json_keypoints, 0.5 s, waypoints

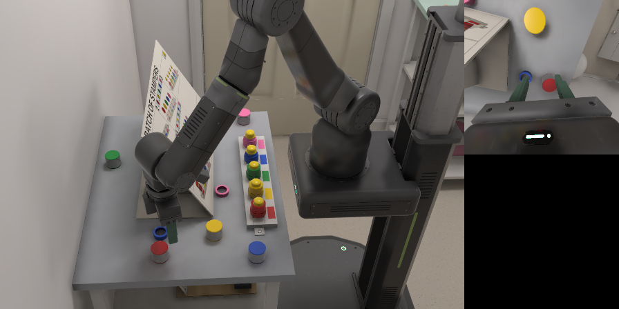R 487 218 70, -3 -1 -100, -29 96 0, 54. Base. Camera 385 1047 1013, -4 -75 -66, -100 5 0
{"arm": {"points": [490.5, 219.2, 190.0, 498.0, 182.3, 70.2, 476.7, 253.2, 69.9]}, "base": [0.0, 0.0, 0.000]}

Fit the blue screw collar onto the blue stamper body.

{"arm": {"points": [515.0, 179.5, 160.2, 533.4, 147.0, 40.3, 495.7, 210.7, 40.1]}, "base": [-0.1, 0.1, 0.000]}
